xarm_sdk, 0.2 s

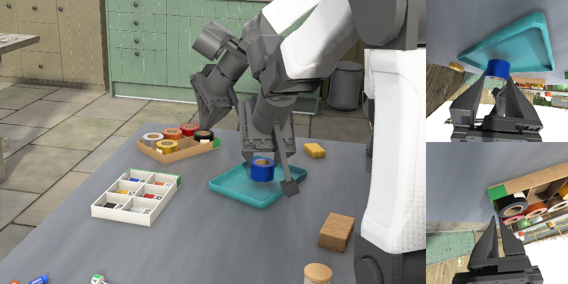R 452 -252 29, 56 -22 -80, 52 84 14, 8. L 282 -66 48, 24 -66 -71, 93 36 -2, 44. Camera 142 748 414, 26 -89 -37, -96 -29 3
right.set_servo_cartesian([451.7, -251.6, 29.5, 170.3, 35.8, 142.7])
right.set_gripper_position(96)
left.set_servo_cartesian([281.7, -66.0, 47.5, -178.4, 44.8, 112.0])
left.set_gripper_position(499)

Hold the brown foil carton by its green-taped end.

right.set_servo_cartesian([452.0, -251.5, 27.1, 170.4, 35.8, 142.8])
left.set_servo_cartesian([283.2, -68.2, 68.1, -178.7, 45.7, 111.8])
left.set_gripper_position(455)
